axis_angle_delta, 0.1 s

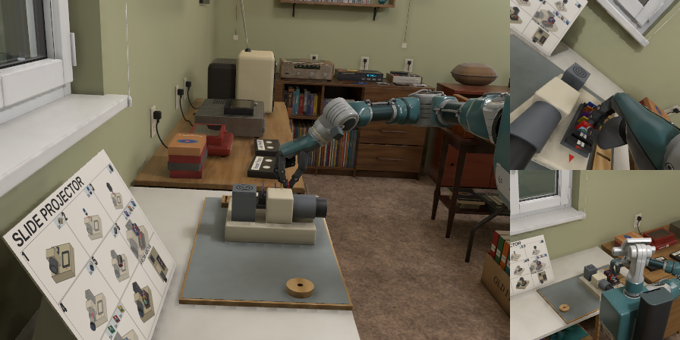R 555 -245 122, 11 3 -99, 98 14 11, 0, tips 15 39 124, 24 51 125, 6 52 125, -10 43 56, -22 42 51. Camera 460 1011 555, 14 -94 -31, -99 -16 4

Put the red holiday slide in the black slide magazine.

position: 0.0 0.0 0.0; rotation: -0.98 -0.20 -0.06 0.1; thumb: 0.2 1.5 -0.6; index: -0.2 -0.8 -0.4; middle: 0.0 -0.7 -0.4; ring: 0.0 0.0 0.0; little: 0.0 0.0 0.0
